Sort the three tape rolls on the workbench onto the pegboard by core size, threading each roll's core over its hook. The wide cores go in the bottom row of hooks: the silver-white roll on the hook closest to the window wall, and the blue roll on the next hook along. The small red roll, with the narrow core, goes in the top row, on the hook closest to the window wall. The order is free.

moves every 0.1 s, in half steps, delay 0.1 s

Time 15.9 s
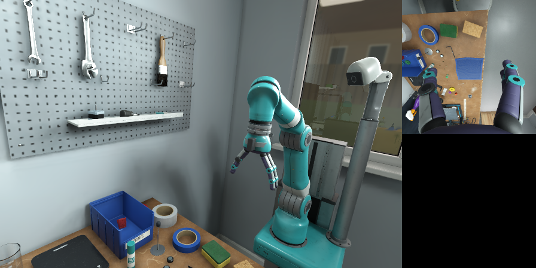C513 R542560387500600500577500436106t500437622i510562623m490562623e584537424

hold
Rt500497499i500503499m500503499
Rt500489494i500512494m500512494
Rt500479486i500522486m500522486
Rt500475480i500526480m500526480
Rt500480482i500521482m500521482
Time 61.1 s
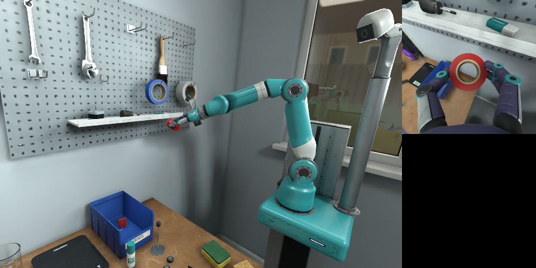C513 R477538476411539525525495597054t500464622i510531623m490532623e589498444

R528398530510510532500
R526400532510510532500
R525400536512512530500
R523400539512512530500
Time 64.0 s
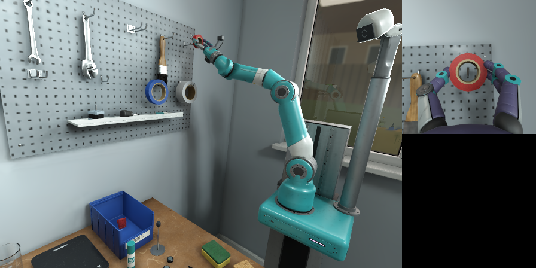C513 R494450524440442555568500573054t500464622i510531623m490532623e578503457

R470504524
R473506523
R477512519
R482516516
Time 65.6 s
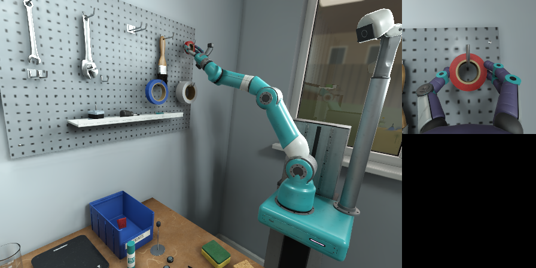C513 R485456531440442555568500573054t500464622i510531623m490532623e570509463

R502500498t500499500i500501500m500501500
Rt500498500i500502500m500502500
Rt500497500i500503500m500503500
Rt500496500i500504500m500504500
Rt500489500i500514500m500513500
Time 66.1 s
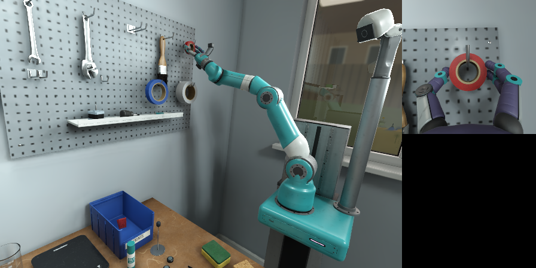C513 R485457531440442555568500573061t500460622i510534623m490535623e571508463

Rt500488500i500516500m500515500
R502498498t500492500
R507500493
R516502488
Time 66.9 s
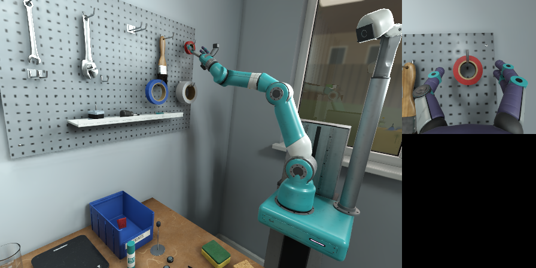C513 R494458524440442555568500573086t500449623i510550623m490550623e581502455

R562514448
R555514453
R543510464
R530508476
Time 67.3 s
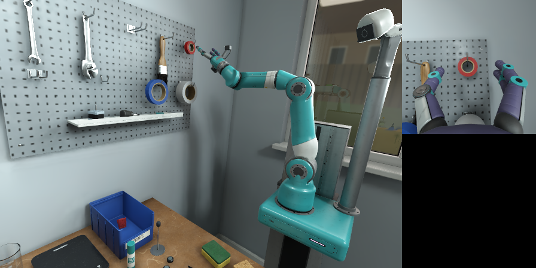C513 R506461514440442555568500574086t500449623i510550623m490550623e594498446

R516504488
R505502497
hold
hold
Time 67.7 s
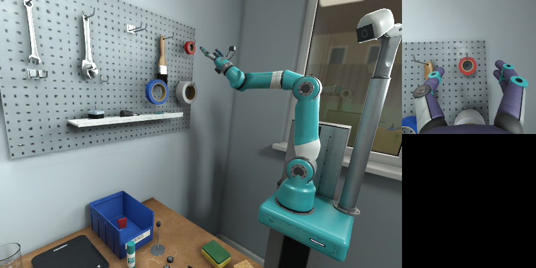C513 R508461512440442555568500573086t500449623i510550623m490550623e597497444

R500500500
hold
hold
hold
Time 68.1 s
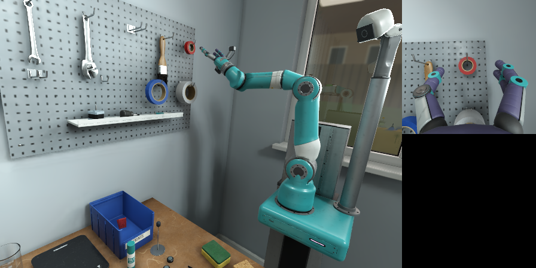C513 R508461512440442555568500573086t500449623i510550623m490550623e597497444

hold
hold
hold
hold
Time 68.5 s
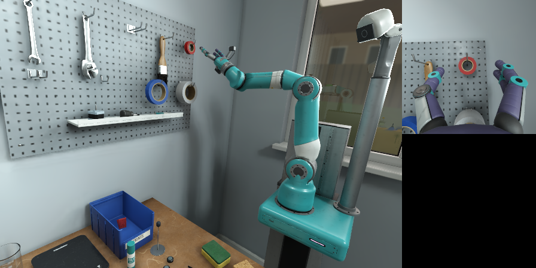C513 R508461512440442555568500573086t500449623i510550623m490550623e597497444

done
